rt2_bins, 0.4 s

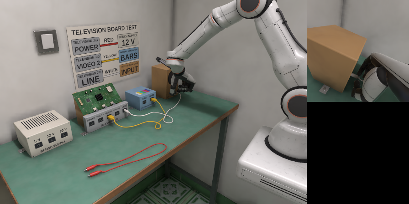R 675 -206 29, 26 -2 -97, -9 -100 0, 6, tips 24 47 155, 25 87 157, 9 61 105, -14 57 94, -30 55 85. Base. Camera 45 789 508, 57 -71 -41, -78 -63 0

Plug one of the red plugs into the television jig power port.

0 119 131 139 128 128 128 245 128 128 128 128 128 128 128 128 128 128 128 128 128 128 128 128 128 128
